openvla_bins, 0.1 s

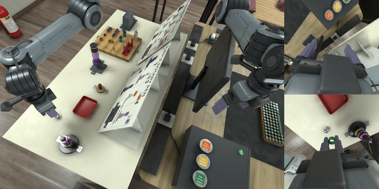R -365 67 637, -12 50 86, 68 67 -30, 22. L 286 38 516, -11 50 86, -95 19 -23, 94. Base. Camera 1610, 11 -50 -86

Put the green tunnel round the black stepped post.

138 137 116 128 128 128 2 128 128 128 128 128 128 255 128 128 128
